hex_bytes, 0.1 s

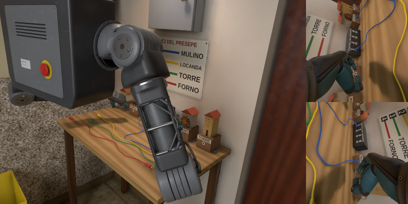R 153 473 914, 60 80 6, -6 -2 100, 12, tips 17 28 107, 18 66 108, 6 44 74, -10 40 66. L -167 474 1249, 9 80 60, -99 2 12, 12, tips 18 -28 107, 18 -66 107, 6 -43 74, -10 -40 66. Base. Camera 1308, 2 32 95, 100 -6 0

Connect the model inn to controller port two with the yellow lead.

81D75081B8D880690CE018008008008008008008008008008008008007E58F284572C8116E6E15800800800800800800800800800800800800800800800
